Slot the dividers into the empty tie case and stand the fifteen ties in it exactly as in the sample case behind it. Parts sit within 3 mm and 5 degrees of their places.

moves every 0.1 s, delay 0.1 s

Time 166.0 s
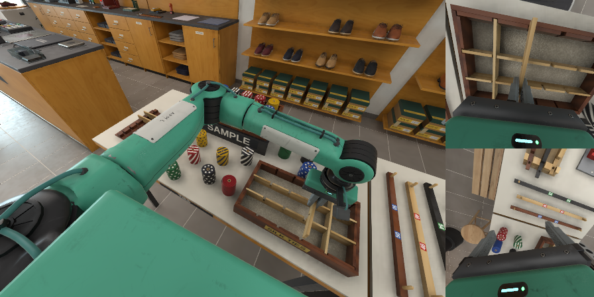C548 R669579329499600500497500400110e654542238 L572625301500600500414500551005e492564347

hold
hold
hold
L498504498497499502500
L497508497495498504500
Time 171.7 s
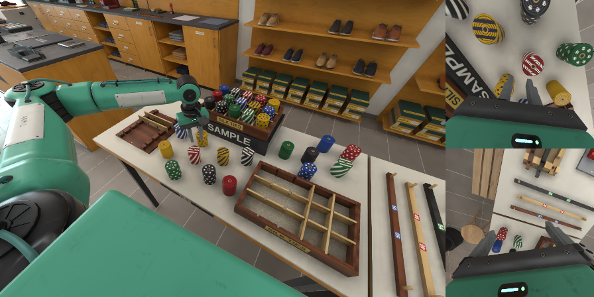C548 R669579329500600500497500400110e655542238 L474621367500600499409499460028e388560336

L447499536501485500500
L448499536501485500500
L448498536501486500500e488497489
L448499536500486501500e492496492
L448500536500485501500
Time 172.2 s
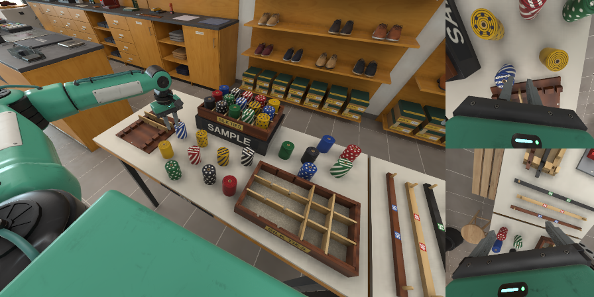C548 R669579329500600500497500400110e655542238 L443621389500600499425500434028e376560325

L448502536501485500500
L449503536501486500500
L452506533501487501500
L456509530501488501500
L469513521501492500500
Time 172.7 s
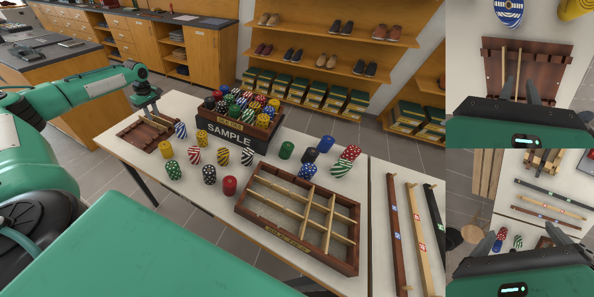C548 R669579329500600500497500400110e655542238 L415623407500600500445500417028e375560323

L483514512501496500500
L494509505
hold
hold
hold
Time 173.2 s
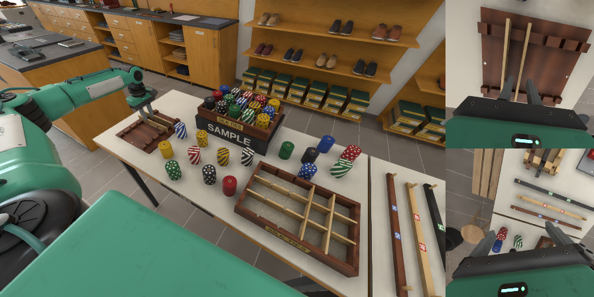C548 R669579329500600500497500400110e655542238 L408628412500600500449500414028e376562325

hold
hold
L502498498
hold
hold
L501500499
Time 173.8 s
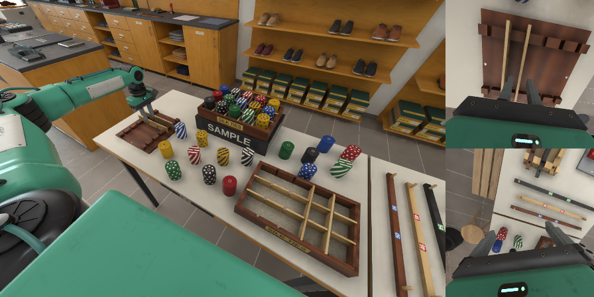C548 R669579329500600500497500400110e655542238 L408628412500600500449500414028e376562325

L501508499e504500505
L500516498499499500500e505501505
L500519498
L500520499
L500516499
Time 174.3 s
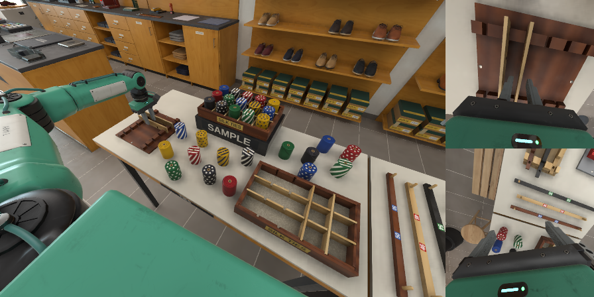C548 R669579329500600500497500400110e655542238 L408635412500600499450499413028e377563326

L500512499
L500505498
hold
hold
hold
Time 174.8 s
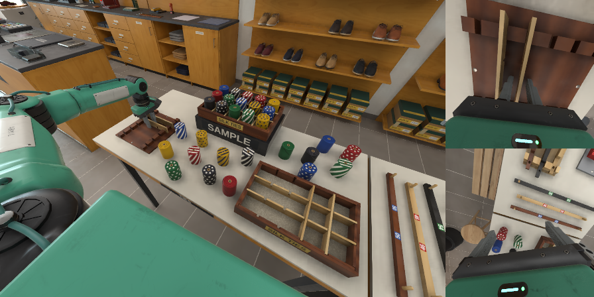C548 R669579329500600500497500400110e655542238 L408640412500600499450499413028e378564326

L501499499500500500472
hold
hold
hold
L500497499
L500488499
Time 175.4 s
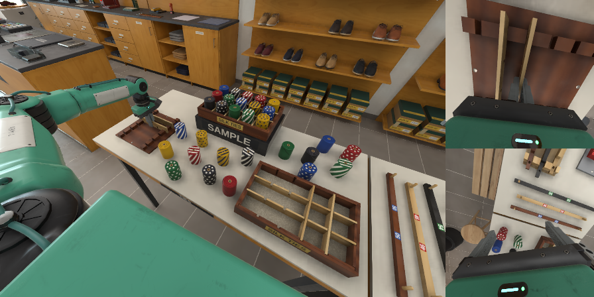C548 R669579329500600500497500400110e655542238 L409640412500600499450499413006e378564326

L501478498
L507466493500503501500
L517459487501507500500
L530462478500511500500
L542472469500514500500
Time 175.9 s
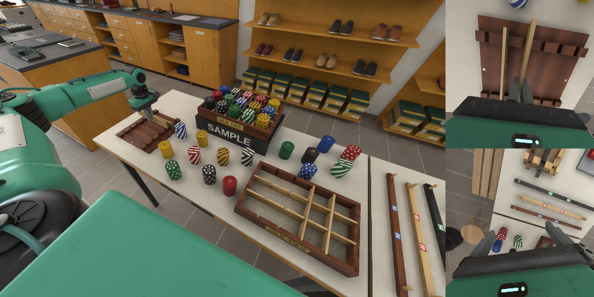C548 R669579329500600500497500400110e655542238 L412627409500600500446500416005e376561324

L549481464500515500500e499495501
L551488463499516500500e502495504
L552494462499516500500e506497507
L553497462500516500500
L552499462500516500500
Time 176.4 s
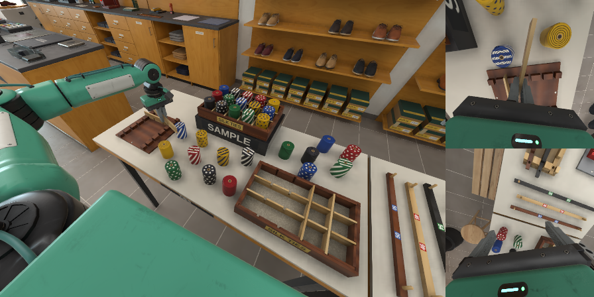C548 R669579329500600500497500400110e655542238 L437618392499600500425499434005e375559323

L552500462499516499500
L552500462499516499500
L552500462499516500500e523499522
L552500462500516500500e527498523
L552499462500515499500e531499524
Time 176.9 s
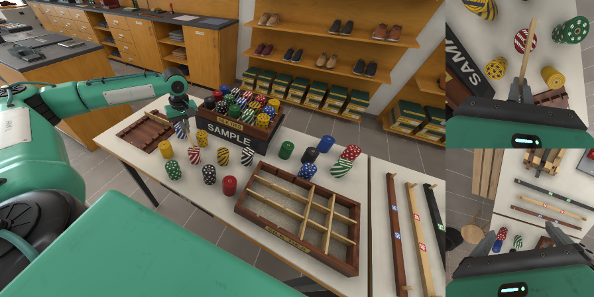C548 R669579329500600500497500400110e655542238 L466618373499600500409499459005e383559332

L551499462499515499500e535500525
L551499462499516500500e540501526
L551499462500516500500e545501526
L551500462500516500500e549501525
L551499462500516499500e552501522
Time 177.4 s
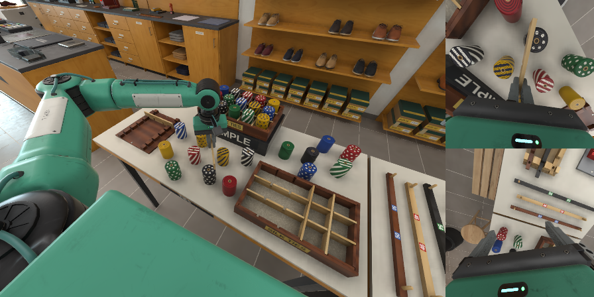C548 R669580329500600500497500400110e655542238 L491618355499600500401499485005e402559345

L551499462500516499500e556501520
L551499462500515500500e560500518
L551500463500515500500
L551500463500516499500
L550501463499516499500
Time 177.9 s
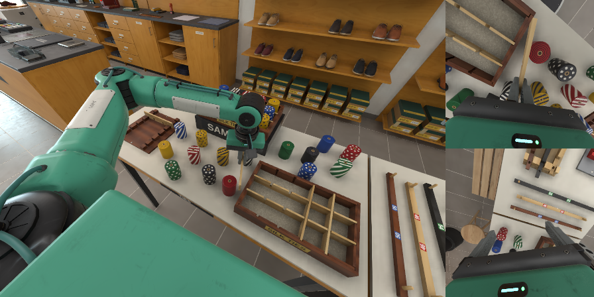C548 R669579329500600500497500400110e655542238 L522618334499600500401499517005e433559355

L550502462499516499500
L549504463500515500500e564501496
L546507466500514500500
L540510470500512499500
L527513479500508499500
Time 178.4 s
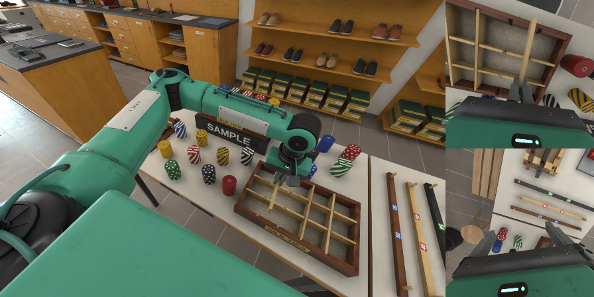C548 R669579329499600500497500400110e655542238 L549620315499600500410499544005e467560355

L513513489
L504508496
L500502499500500499500
hold
hold
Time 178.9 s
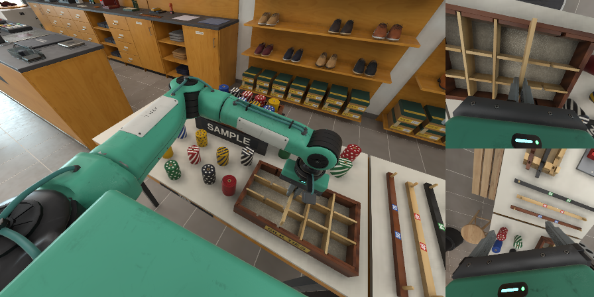C548 R669579329500600500497500400110e655542238 L558625309500600500414500551005e477564353

hold
L498499500
L497499501
L497500501
hold
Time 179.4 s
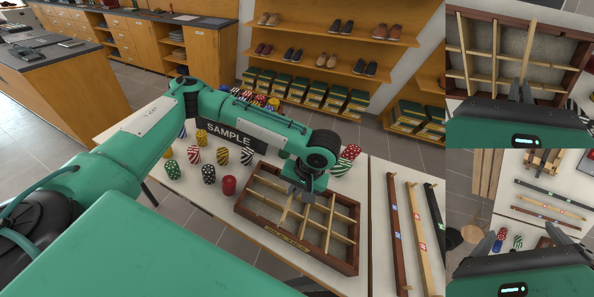C548 R669579329499600500497500400110e655542238 L557625309500600500414500551005e476564353

hold
hold
L498503498497499502500
L497507497495498503500
L497508498496499503500
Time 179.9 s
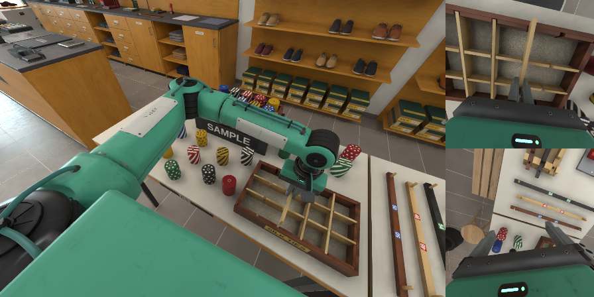C548 R669579329499600500497500400110e655542238 L557626309498600497413500550005e476564353

L498507500
L499505500
L500504501
L500502501
L500501501500500499500
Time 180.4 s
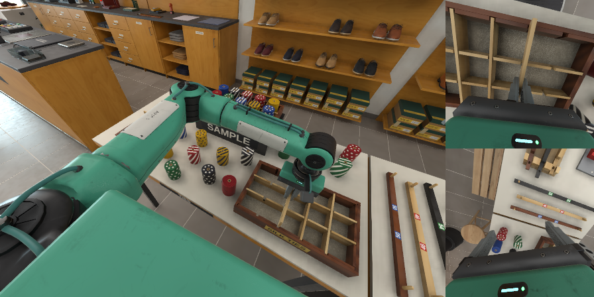C548 R669579329499600500497500400110e655542238 L557630309496600495413499550005e476567353

L499502501501500499500
L499503500503500498500
L499505500503500498500
L499506499502500499500
L498509499501500499500
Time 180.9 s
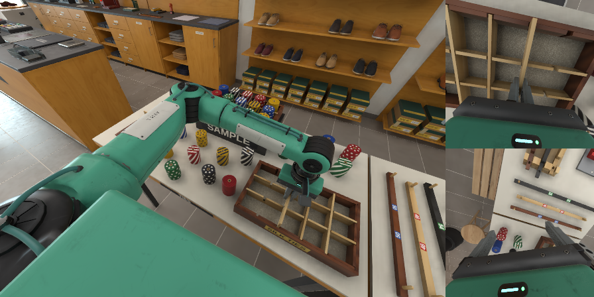C548 R669579329499600500497500400110e655542239 L557632310498600498413499550005e476568353

L498511499
L498511500
L499509500
L499508500
L499506499
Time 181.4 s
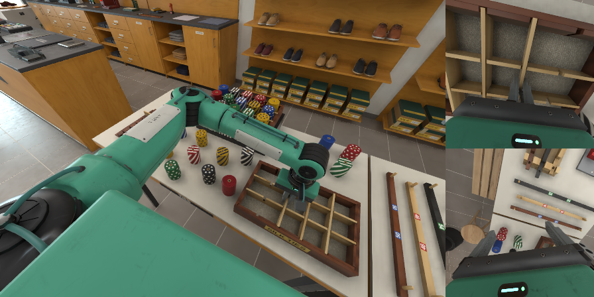C548 R669579329499600500497500400110e655542238 L557637310499600499413500550005e476571352

L499503499
hold
hold
L499499500
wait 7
L499499500500500500523
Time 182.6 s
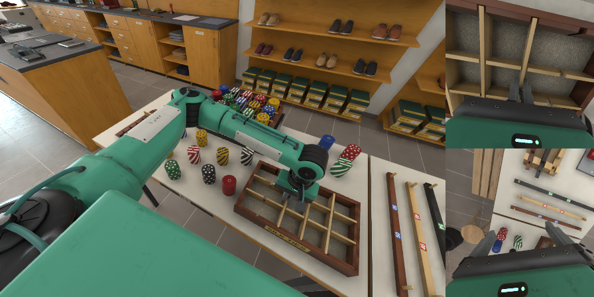C548 R669579329499600500497500400110e655542239 L557638310499600499413500550005e476572352

hold
hold
hold
L498497499
L498490498
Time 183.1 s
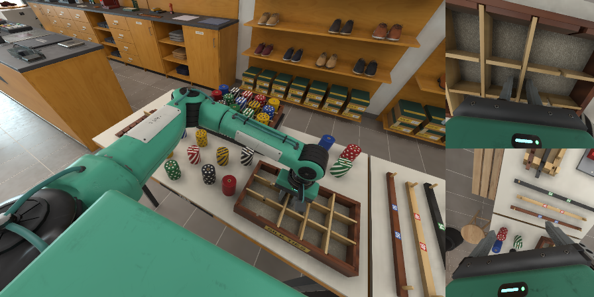C548 R669579329499600500497500400110e655542238 L557638310499600499413500550028e476572352

L497481500
L492471505500498500500
L483466512500495500500
L469471523500491500500
L457479534500487500500
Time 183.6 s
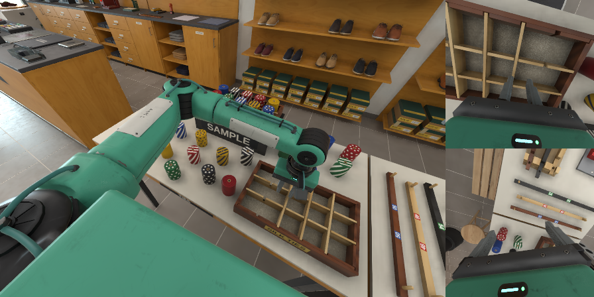C548 R669579329499600500497500400110e654542238 L553627312499600499411500547028e471566354

L450487539500484500500e440492507
L449492539500484500500e438494503
L450496538500484500500e438494499
L450498539500484500500
L450499539501484501500
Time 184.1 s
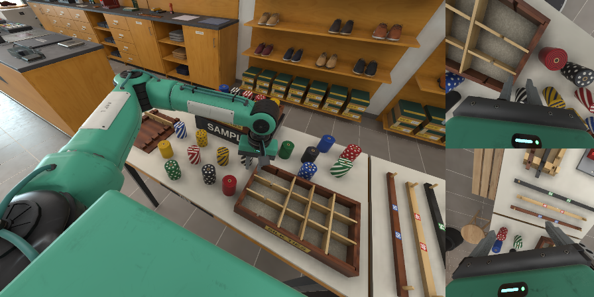C548 R669579329499600500497500400110e655542238 L526620334500600499402500517028e439561356

L449499539501485501500
L450499539500485500500
L450499539500484500500
L450499539500484500500e456498481
L450499539501485500500e459495480
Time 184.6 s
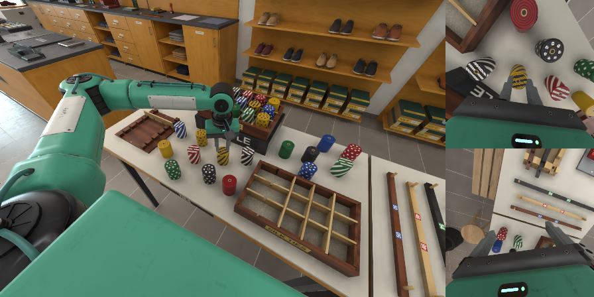C548 R669578329500600500497500400110e655542238 L499620355500600499401500488028e409561348

L451499539501485500500
L450500539500484501500
L450500539500484501500
L450499539501484500500
L450498539501484500500e480498485
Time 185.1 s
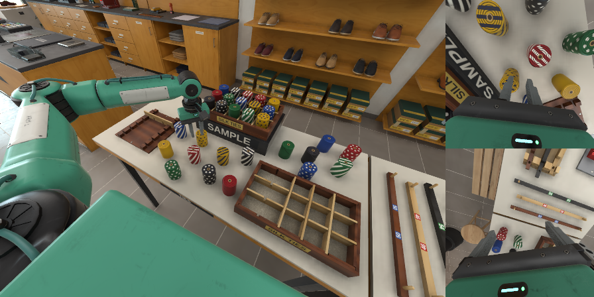C548 R669579329500600500497500400110e655542238 L474620374500600499407499462028e389560337

L450499539501484500500e485496488
L451499539501485501500
L451499539500485501500
L451499539500484500500
L451501539501484500500
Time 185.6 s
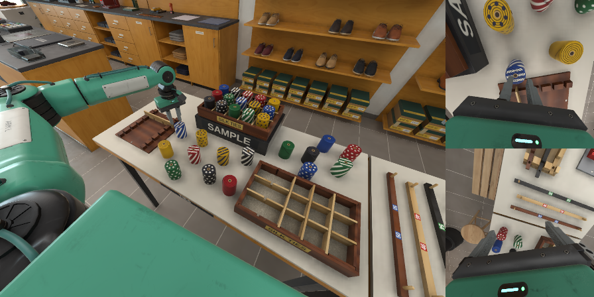C548 R669579329500600500497500400110e655542238 L444620397500600499424499435028e381560330

L451502538501485500500
L452504538501485501500e507499507
L455507535501485501500
L462510531501488501500
L475513520501493500500
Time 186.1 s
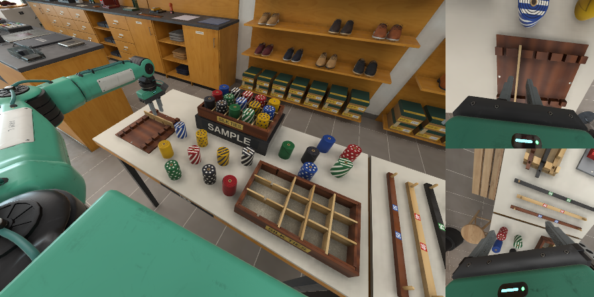C548 R669579329500600500497500400110e655542238 L421623415500600499444500417028e382560330

L488512511501497500500
L496507504
hold
hold
hold
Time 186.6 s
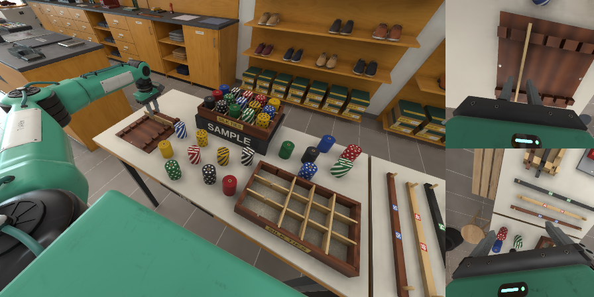C548 R669579329500600500497500400110e655542238 L413628421500600500449500414028e384562333

hold
hold
L502498498
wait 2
L501499498
hold
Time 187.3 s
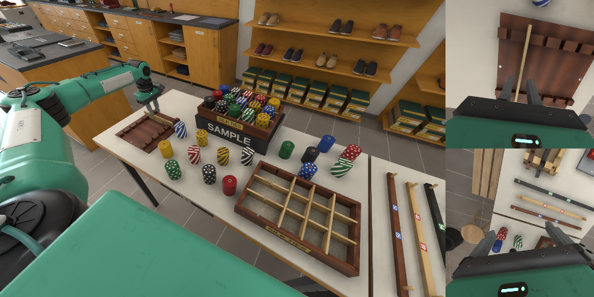C548 R669579329500600500497500400110e655542238 L413628421500600500449500414028e384562333

hold
L500507498
L500515498500499500500
L500520499
L500520499
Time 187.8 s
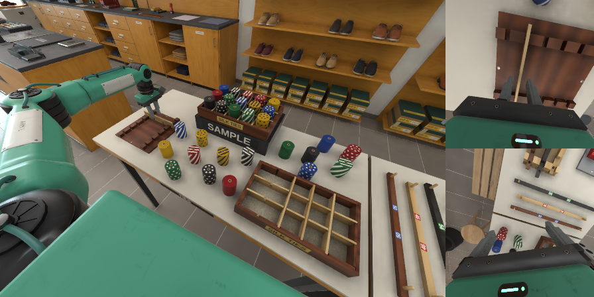C548 R669579329500600500497500400110e655542238 L413630420500600500449500414028e384563333

L500516498
L499510498
L500505499
L500501499
hold
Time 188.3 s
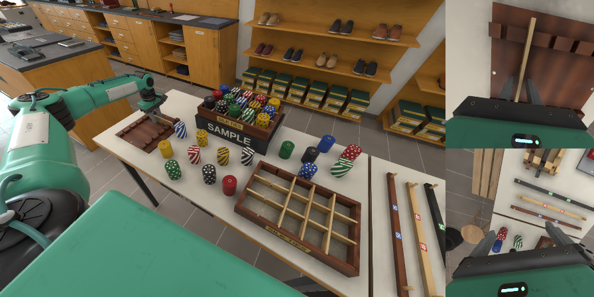C548 R669579329500600500497500400110e655542238 L413639420500600500450500413028e385566333

hold
L500498499500500500472
hold
hold
hold
